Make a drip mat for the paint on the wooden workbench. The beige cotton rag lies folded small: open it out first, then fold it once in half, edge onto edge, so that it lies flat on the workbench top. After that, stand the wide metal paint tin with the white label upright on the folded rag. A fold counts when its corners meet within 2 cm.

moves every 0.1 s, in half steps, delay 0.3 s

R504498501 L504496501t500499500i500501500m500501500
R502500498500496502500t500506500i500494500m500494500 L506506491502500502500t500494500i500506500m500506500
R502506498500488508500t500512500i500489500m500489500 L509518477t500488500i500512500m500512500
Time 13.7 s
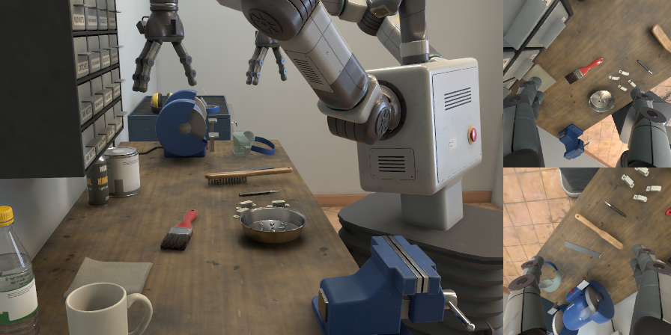C516 R511538617500600500435500424126t500425646i512574647m488574647e598493654 L452532526500600500564500576126t500575645i512426647m488426647e511491454

R501512496501480515500t500511500i500489500m500489500 L514534460503500505500t500488500i500512500m500512500
R499516494500474518500t500509499i500490499m500490499 L519548449507502507500t500490500i500511500m500511500
R498518491500470518500t500507500i500489500m500489500 L520554441507502507500t500493500i500511500m500511500
R497520493500470520500t500506500i500489500m500489500 L519558438507502507500t500495500i500511500m500511500e531568437
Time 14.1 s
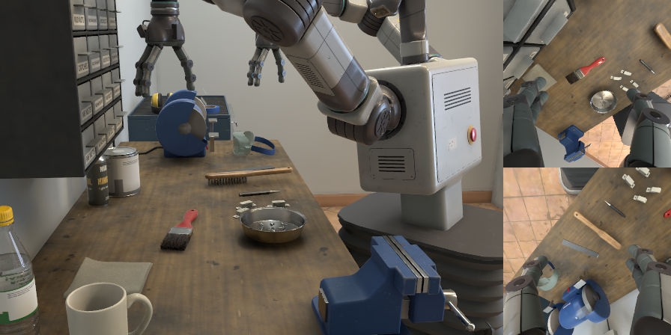C516 R511539617496600500440498420114t500434646i512565647m488565647e598493655 L453535523499600501564500576114t500566646i512435647m488435647e512494451

R497520495500470520500t500506500i500488500m500488500 L518558440507502507500t500495500i500511500m500511500e546550446
R498520498498468520500t500506500i500489500m500489500 L520558443506502509500t500494500i500511500m500511500
R498520498498468520500t500507500i500489500m500489500 L520556441504500509500t500493500i500511500m500511500
R499522496500470520500t500508500i500488500m500488500 L521558439505500507500t500492500i500511500m500511500
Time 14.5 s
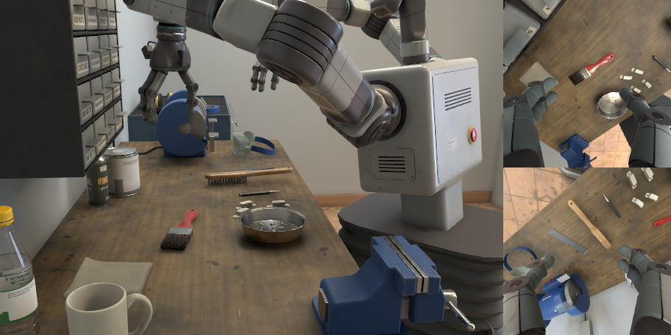C516 R509544615482598498459491409093t500442646i512553647m488553647e602496660 L456548510493600507566499575092t500557646i512448647m488448647e517508437

R497520493500470520500t500509500i500488500m500488500 L517558438507502507500t500491500i500512500m500512500
R497522495500468520500t500509500i500488500m500488500 L513558435507502507500t500491500i500512500m500512500
R497520495500470520500t500509500i500488500m500488500 L510558433504502509500t500491500i500512500m500512500
R497520495500470520500t500509500i500488500m500488500 L502562429504502511500t500491500i500506500m500506500
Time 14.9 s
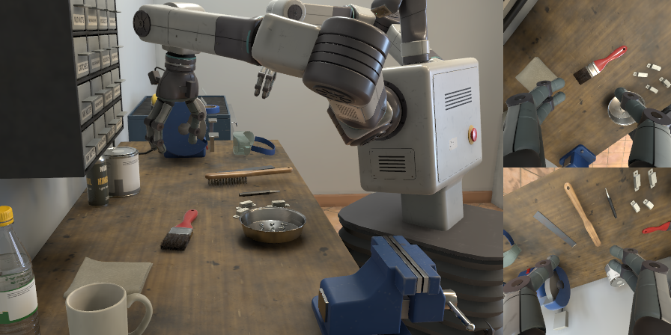C516 R508549614469595492483486402071t500451646i512539647m488539647e606501666 L460561498487599511566500575071t500549646i512461647m488461647e532514427

R497520495500470520500t500511500i500493500m500493500 L495562425504500513500t500489500i500505500m500505500
R496522497500470520500t500512500i500494500m500494500 L487560422504500513500t500488500
R497520495500470518500t500512500i500496500m500496500 L481558421504500513500t500496499i500505499m500505499
R496520497500470518500t500506500i500499500m500499500 L476560418501500515500t500486496i500512497m500512497
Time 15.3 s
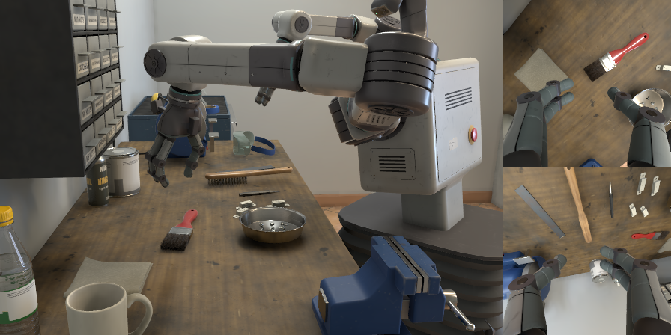C516 R506554613458589484508486401046t500462646i512525647m488525647e610507672 L460575483480597516567502574049t500538646i512472647m488472647e549518422

R497520495500472518500t500510497i500491497m500491497 L473560419501500516500t500498500i500501500m500501500
R496518497500472518500t500503500i500499500m500499500 L471558423501502515500t500490498i500504499m500504499
R496518497500472518500t500505499i500497499m500497499 L469554441502502513500t500502501i500494501m500494501
R496520497498472518500t500512497i500492498m500492498 L466550467500500510500
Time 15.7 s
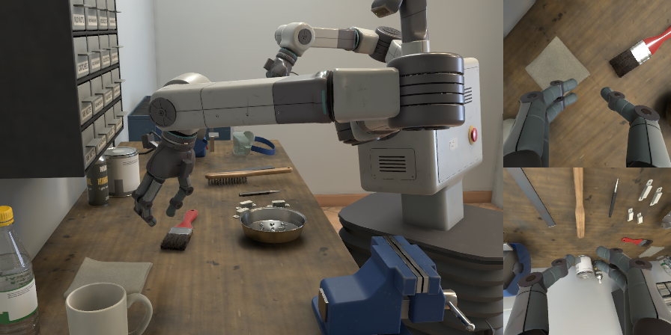C516 R505559612451583474532489406030t500474646i512521647m488521647e612516677 L455589466470594518567507574029t500526644i512480645m488480645e559524421

R496520497498472518500t500501500i500500501m500500501 L464546497e464522495
R496516497499476516500i500504501m500504501e504534509 L465536520t500502501
R496512497499480514500t500495502 L470528527500500502500
R498508498500484512500 L477522524
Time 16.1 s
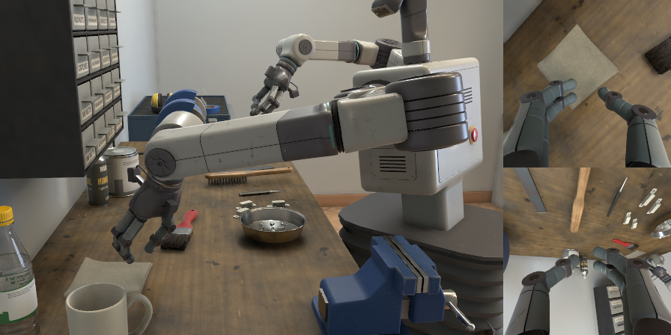C516 R503563611446575461554495416012t500484643i512514645m488514645e615528681 L446602456463591519567512573033t500526645i512476646m488476646e557532419

R502506498501490506500 L487518514
L497520505
L502520500
L504518501
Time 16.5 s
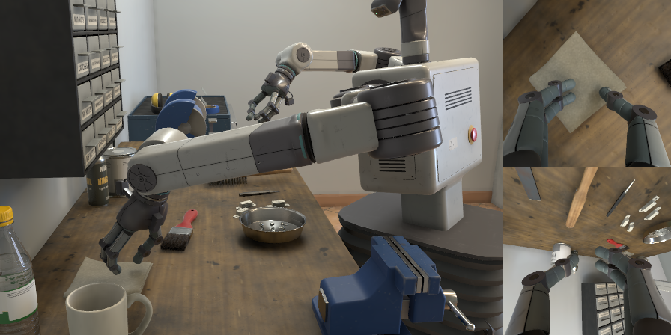C516 R502566610446571455563500423023t500479645i512520646m488520646e615532682 L441607460463591519567512573035t500527646i512475646m488475646e550533419

L502510500
hold
hold
hold
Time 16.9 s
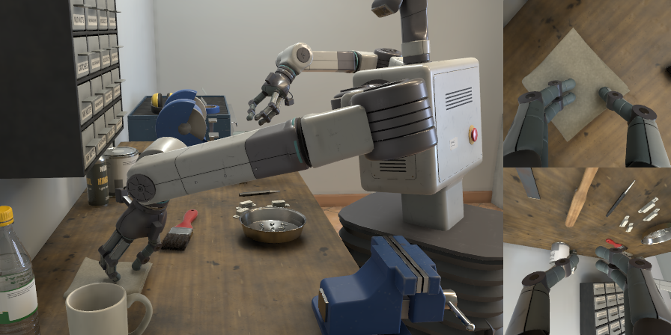C516 R502566610446571455564500423024t500479645i512520647m488520647e615533683 L440611461462590520567512573033t500525645i512475646m488475646e548533419

L502508498t500502501
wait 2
R502496498 Lt500503501
hold
R502496498 Lt500503502
R502496498
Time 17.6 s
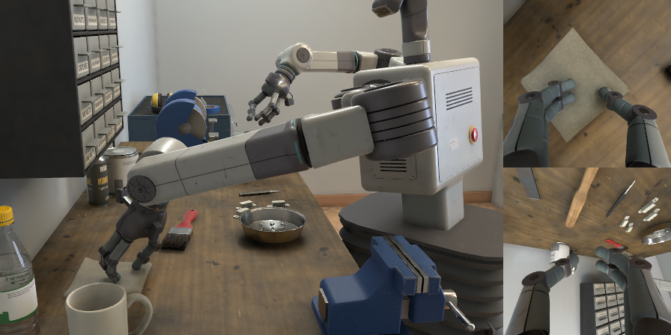C516 R502566610446571455564500423024t500479645i512520647m488520647e615533683 L440611461462590520567511574034t500526645i512475646m488475646e548533419

Lt500503502m500499501
L504508499496498499500
L515504495495496495500
L533502490492492488500t500504501
L550502486487486481500m500501499e505474505
L558502483486482477500
L558502483485482474500t500505501
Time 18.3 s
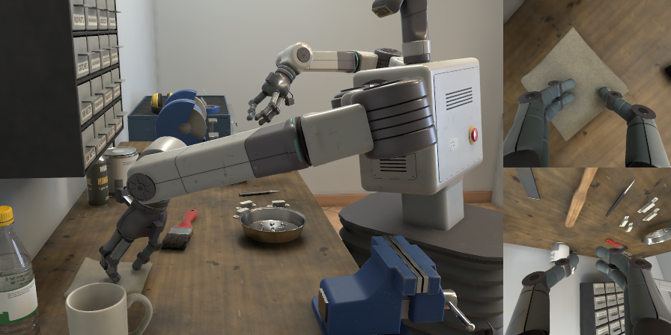C516 R502566610446571455564500423024t500479645i512520647m488520647e615533683 L441611460464591519566511574033t500525645i512475646m488474647e548532419

L552502484487482473500t500505502
L546504487488482471500
L539504488489482473500
L528504491490486478500
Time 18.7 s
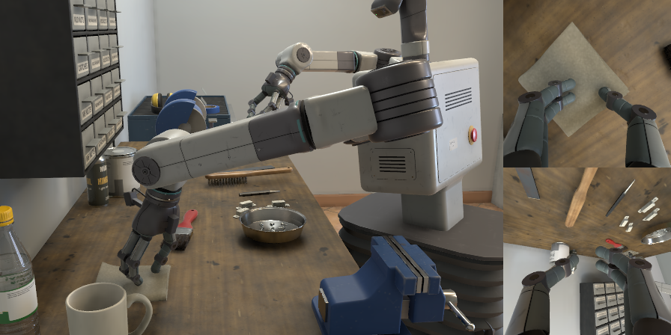C516 R502566610446571455564500423024t500479645i512520647m488520647e615533683 L452611457477597507558508581034t500526645i512475646m488475646e549526420

L522504494493492484500
L513504496496496491500t500503500
hold
hold
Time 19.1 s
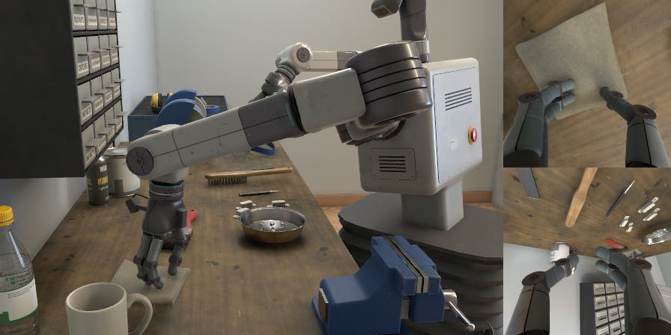C516 R502566610446571455564500423024t500479645i512520647m488520647e615533683 L459611454494600499549504587035t500527646i512475646m488475646e545521422

hold
L506492499t500502500
L506482501498502500500
L505482503498508500500t500500501
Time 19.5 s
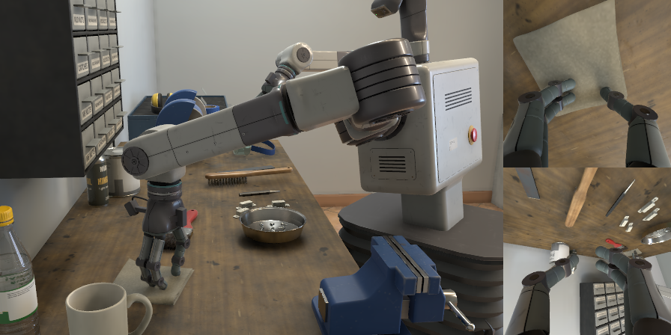C516 R502566610446571455564500423024t500479645i512520647m488520647e615533683 L460611454498600498547503588036t500528646i512475646m488475646e544521422

L507490507500516500500t500498500
L508492512500524500500e501510496
L507492514500530500500t500498499
L507494514500534500500
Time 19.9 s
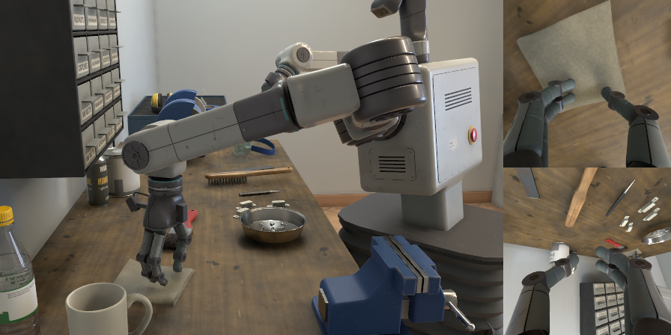C516 R502566610446571455564500423024t500479645i512520647m488520647e615533683 L461609454499600497551503586037t500529646i512475646m488475646e544520422

L507496514502532500500t500499500
L508498512502526500500
L506502509500520500500
L505510505
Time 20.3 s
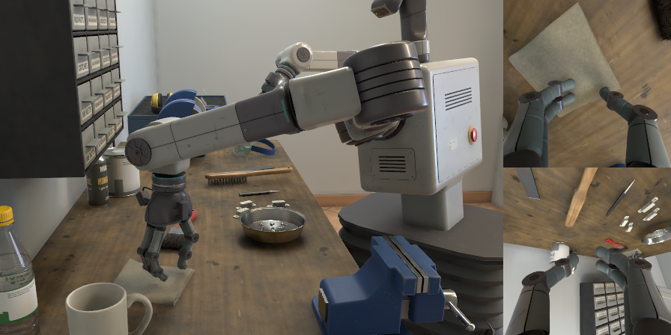C516 R502566610446571455564500423024t500479645i512520647m488520647e615533683 L462609457498600498568503573035t500527645i512475646m488475646e545521422

L504516503500504500500t500497500i500502500m500502500
L504512501t500495500i500504500m500504500
Lt500495500i500504500
Lt500495500i500504500m500504500
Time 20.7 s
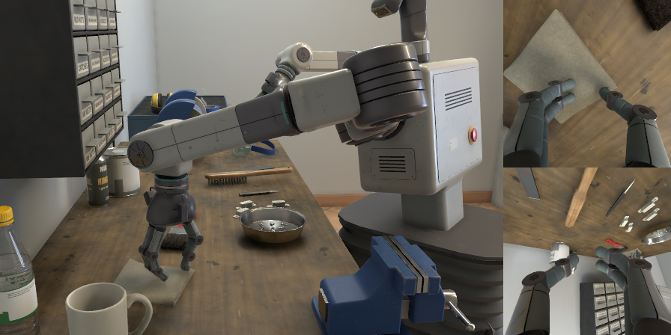C516 R502566610446571455564500423024t500479645i512520647m488520647e615533683 L463610459498600499577502564035t500527646i512475646m488475646e545522422

Lt500495500i500504500m500504500
Lt500495500i500504500m500504500
L502502498498500502500t500496500i500504500m500504500
Lt500496500i500504500m500504500
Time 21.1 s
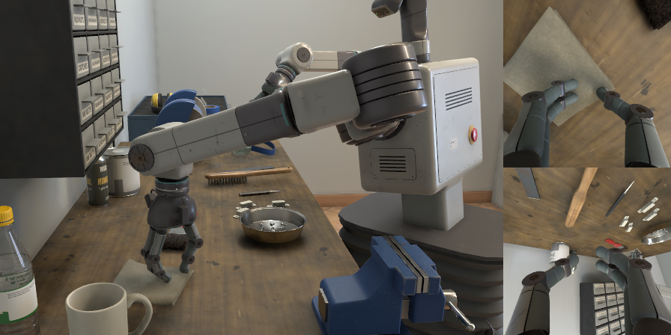C516 R502566610446571455564500423024t500479645i512520647m488520647e615533683 L463611459498600499577502564025t500522645i512479646m488479646e545522422

Lt500496500i500504500m500504500
L500500498497500504500t500496500i500504500m500504500
Lt500496500i500504500m500504500
Li500504500m500504500
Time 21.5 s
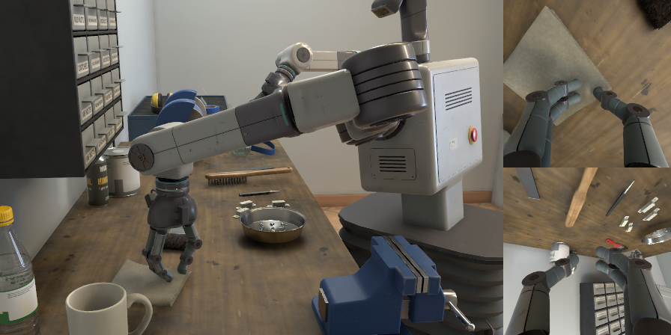C516 R502566610446571455564500423024t500479645i512520647m488520647e615533683 L463611459498600498577502564016t500517645i512484646m488484646e545522422

L502500500497498504500t500497500i500504500m500504500
Lt500497501i500504500m500504500
Lt500497501i500505500m500504500
L502500498500500500500t500497501i500505500m500505500
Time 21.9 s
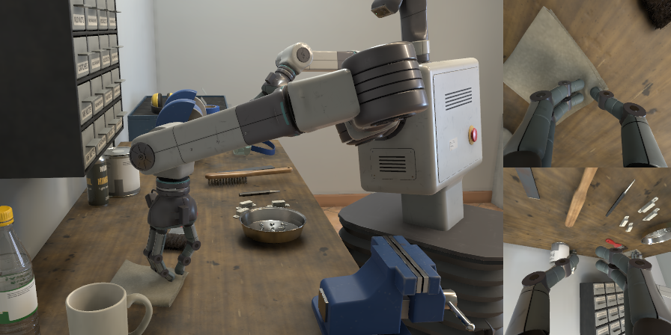C516 R502566610446571455564500423024t500479645i512520647m488520647e615533683 L463611459497600497577504564007t500513645i512488646m488488646e545522422

Lt500496500i500505500m500505500
L502502498t500496500i500505500m500505500
Lt500496500i500505500m500505500
Lt500496501i500505500m500505500
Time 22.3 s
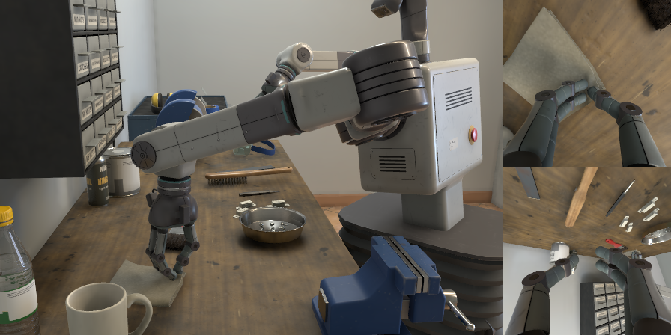C516 R502566610446571455564500423024t500479645i512520647m488520647e615533683 L463611459496600497577505564000t500509645i512493647m488493647e545521422

Lm500505500
Lt500499500i500502499m500503499
Lt500495497i500506497m500506497
Lt500491496i500508496m500509496
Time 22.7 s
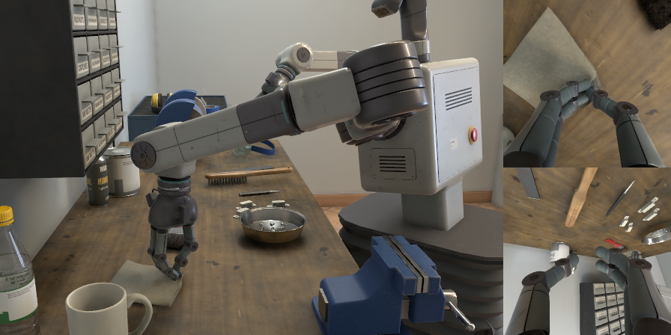C516 R502566610446571455564500423024t500479645i512520647m488520647e615533683 L463611459496600497577505564000t500506646i512497647m488496648e545521422

Lt500490495i500509496m500509496
Lt500491496
hold
hold
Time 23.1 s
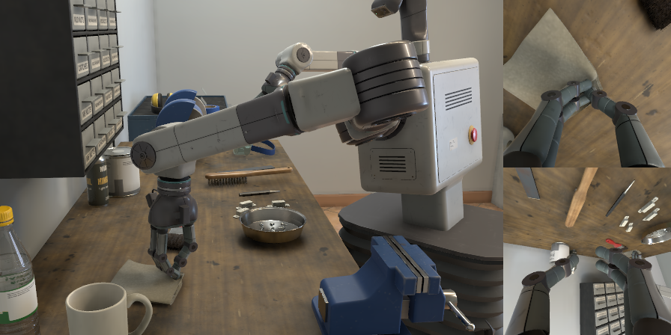C516 R502566610446571455564500423024t500479645i512520647m488520647e615533683 L463611459496600497577505564000t500503645i512499647m488499646e545522422

L504490501
L506474501
L505464503
L507462504e511500498
L507472504
hold
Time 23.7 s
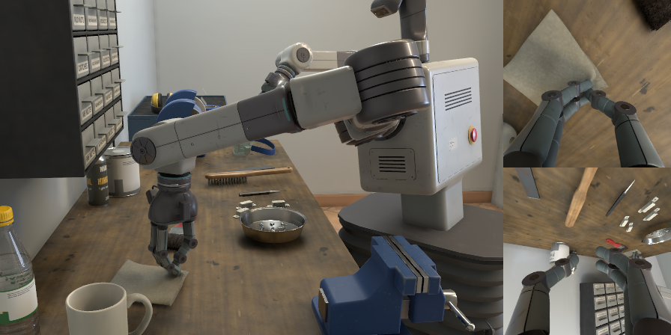C516 R502566610446571455564500423024t500479645i512520647m488520647e615533683 L463608459496600497577505564000t500503645i512499647m488500646e546521422

hold
hold
hold
hold
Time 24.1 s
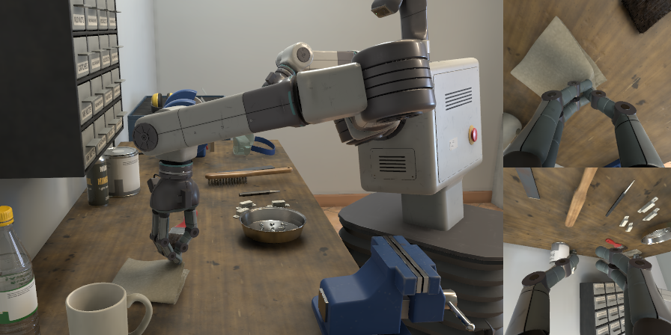C516 R502566610446571455564500423024t500479645i512520647m488520647e615532683 L463604460496600497577505564000t500503645i512499647m488500646e548521422

L504494499
hold
hold
L504492501
L507474506500496500500
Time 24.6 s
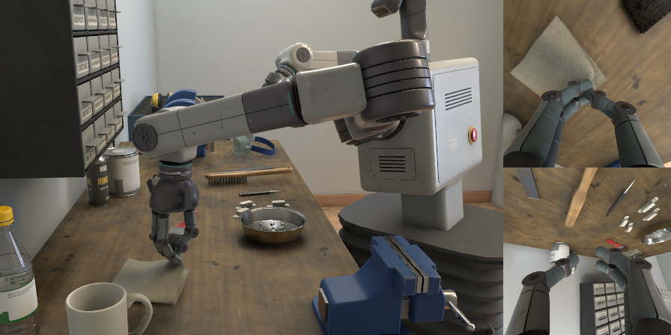C516 R502566610446571455564500423024t500479645i512520647m488520647e615533683 L463604460496600497577505564000t500503645i512499647m488500646e548521422

L508452510502492500500
L509436514504490501500
L511430515504488501500
L511428516502486500500e510494502
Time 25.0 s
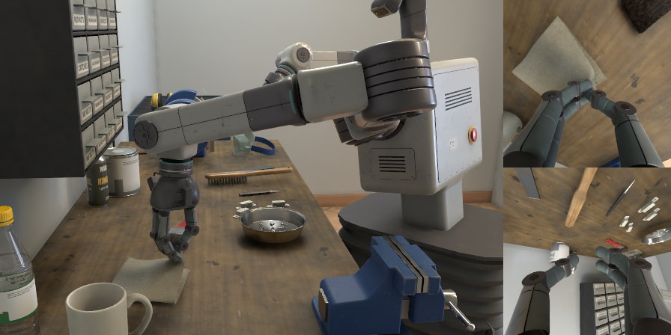C516 R502566610446571455564500423024t500479645i512520647m488520647e615533683 L464601460496600497575505565000t500503645i512499647m488500646e549520422

L511428516502486500500t500503501i500497500m500496500
L511428516504488501500
L511428515504488501500t500502501
L511430515502488500500t500501500m500499500e498498500
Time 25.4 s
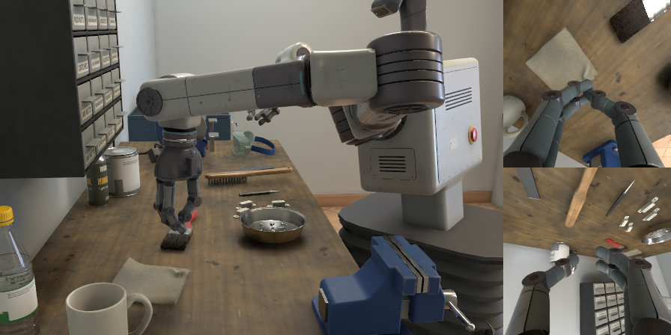C516 R502566610446571455564500423024t500479645i512520647m488520647e615533683 L466586464496600498569504572000t500503645i512499647m488500646e553518423

L511430516502486500500i500500499e487518493
L509428518504486501500e485514495
L506428520504486501500t500501500e485496501
L507424524502484500500e482484507
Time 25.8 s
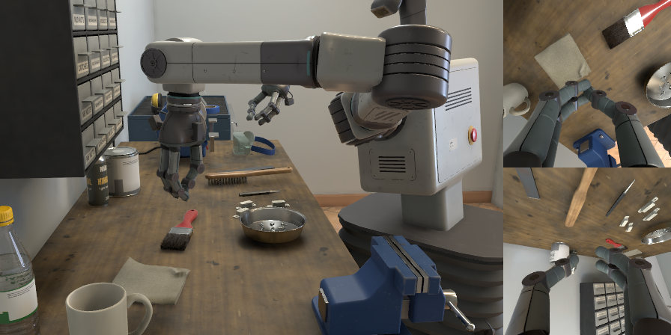C516 R502566610446571455564500423024t500479645i512520647m488520647e615532683 L467572467495600500562503578000t500503644i512497647m488497646e553518422

L508418530502482500500i500501500
L507414534504480503500
L507416536504480503500
L505418536504480503500
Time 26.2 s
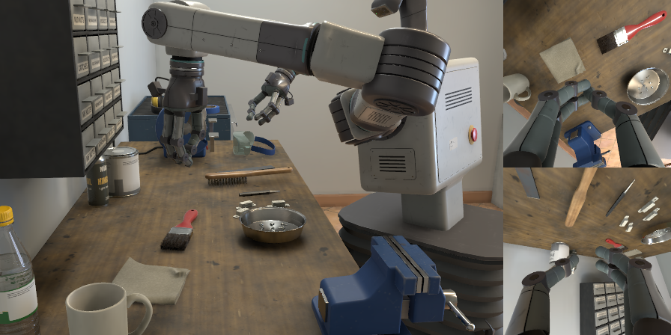C516 R502566610446571455564500423024t500479645i512520647m488520647e615532683 L468558471494600502554502584000t500503644i512497646m488497646e552517423

L504422540504480503500t500501500i500500499
L502426549504478503500i500499500m500499500
L500434561504476503500i500499500
L495448575504474503500t500501500i500500501e469448534
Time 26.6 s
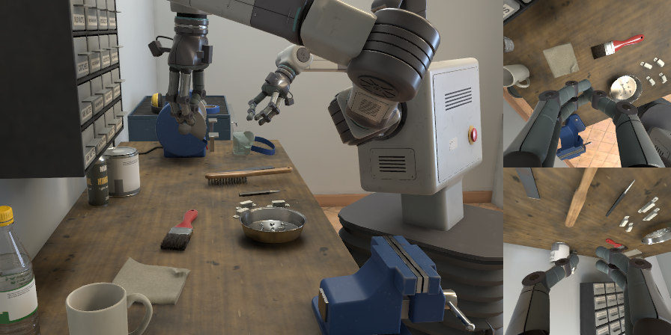C516 R502566610446571455564500423024t500479645i512520647m488520647e615533683 L469539479492600503539500592000t500503644i512497646m488497646e546509426

L493462586505474503500i500501500e469446541
L492478592505476503500i500501500e469450543
L489488594505478505500t500501500i500500499e463456543
L489492596507476506500i500499500e447470538
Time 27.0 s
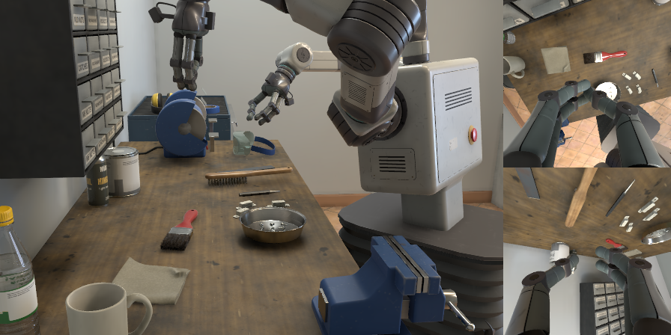C516 R502566610446571455564500423024t500479645i512520647m488520647e615533683 L468526493490599504522499598000t500503644i512497646m488497646e540499434

L489494596507476504500t500501500m500498501e443476539
L488494598507476504500e440478547
L491494596505478503500t500502500e448472555
L491494596505478503500e446476556
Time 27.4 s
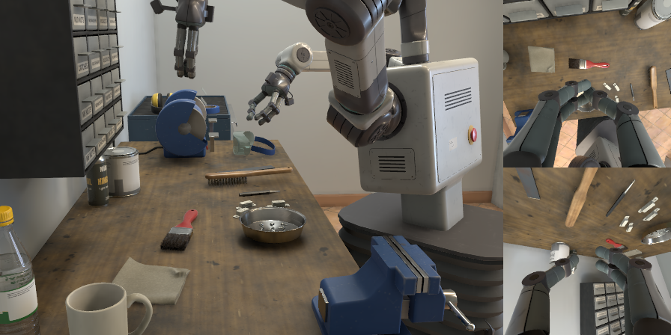C516 R502566610446571455564500423024t500479645i512520647m488520647e615532683 L465524514486599505504495600000t500504643i512497646m488497646e530491443

L490494598507478506500e441482558
L490504590507478504500e448488557
L490516580505480503500e452490556
L490528567504484501500e456496548
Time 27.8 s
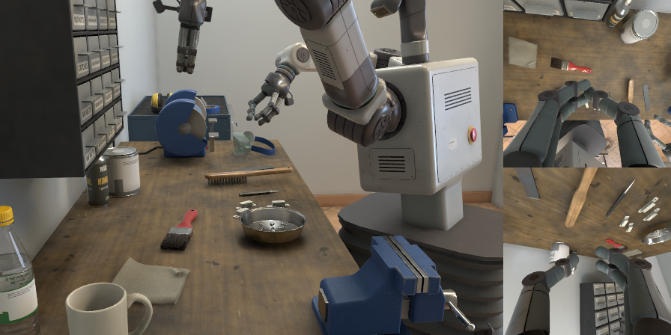C516 R502566610446571455564500423024t500479645i512520647m488520647e615532683 L461523535483598506487492599000t500504643i512497646m488497646e519486454

L493534556504488501500e458506536
L494542548504490501500e465506534
L494544542504492501500m500499500e473502533
L497538536502492500500e474504529
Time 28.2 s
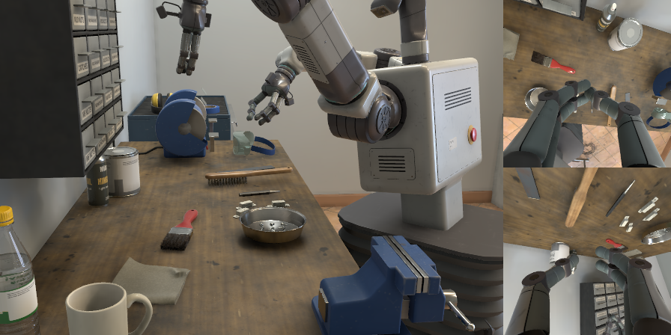C516 R502566610446571455564500423024t500479645i512520647m488520647e615532683 L459527550481598506475489596000t500505643i512497646m488496646e512485462

L498532528502494500500e469512524
L499518516e477510514
hold
hold
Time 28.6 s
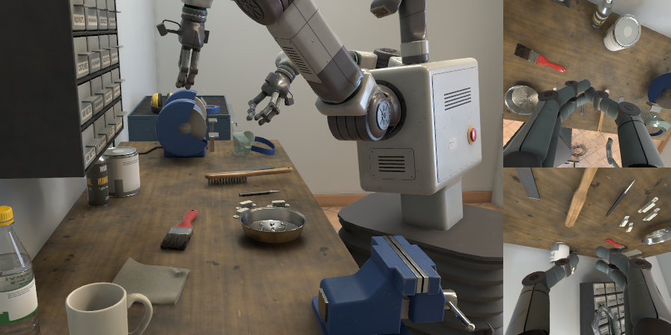C516 R502566610446571455564500423024t500479645i512520647m488520647e615532683 L457536559481598507469487594000t500505643i512497646m488496646e505486468

Lm500501500
hold
hold
L505510476498506500500t500502501i500497501m500498500
